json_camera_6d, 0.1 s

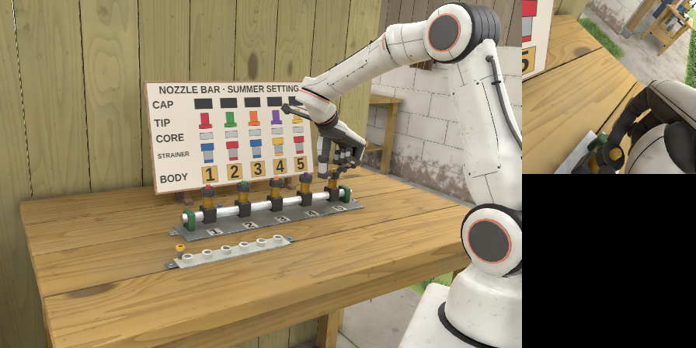R 213 12 1325, -2 95 30, 72 -19 66, 14, tips 22 41 155, 25 90 157, 9 64 89, -14 61 80, -31 59 72. Base. Camera 467, 5 -96 -29
{"arm": {"position": [0.213, 0.012, 1.325], "rotation": [-0.691, -0.237, 0.683, 0.722, -0.194, 0.664], "gripper": 0.014, "thumb": [0.022, 0.041, 0.155], "index": [0.025, 0.090, 0.157], "middle": [0.009, 0.064, 0.089], "ring": [-0.014, 0.061, 0.080], "little": [-0.031, 0.059, 0.072]}, "base": [0.000, 0.000, 0.000]}

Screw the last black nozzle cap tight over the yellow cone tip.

{"arm": {"position": [0.212, 0.012, 1.324], "rotation": [-0.646, -0.245, 0.723, 0.763, -0.179, 0.621], "gripper": 0.000, "thumb": [0.031, 0.062, 0.147], "index": [0.028, 0.071, 0.147], "middle": [0.009, 0.064, 0.089], "ring": [-0.015, 0.061, 0.080], "little": [-0.030, 0.059, 0.072]}, "base": [0.000, 0.000, 0.000]}
